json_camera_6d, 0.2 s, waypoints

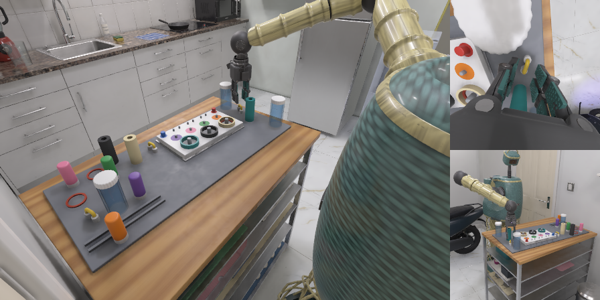R 69 -240 1094, 2 80 60, 93 -23 28, 34. Base. Camera 546, -2 -80 -60
{"arm": {"position": [0.069, -0.240, 1.094], "rotation": [-0.358, -0.553, 0.753, 0.934, -0.228, 0.276], "gripper": 0.034}, "base": [0.000, 0.000, 0.000]}

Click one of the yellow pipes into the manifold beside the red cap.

{"arm": {"position": [0.069, -0.239, 1.096], "rotation": [-0.357, -0.553, 0.753, 0.934, -0.227, 0.276], "gripper": 0.034}, "base": [0.000, 0.000, 0.000]}
